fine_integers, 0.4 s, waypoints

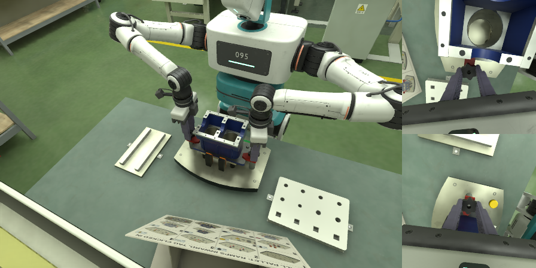R 366 -114 136, 0 0 -100, -98 -17 0, 33. L 342 149 136, 0 0 -100, -93 -37 0, 33. Base. Camera 818 277 796, -53 -39 -75, -51 85 -8
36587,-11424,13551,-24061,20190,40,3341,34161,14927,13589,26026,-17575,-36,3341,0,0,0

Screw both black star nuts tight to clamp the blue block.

36545,-11411,13533,-23492,20867,57,4641,34184,14961,13584,26321,-17124,-29,4641,-7,4,-1
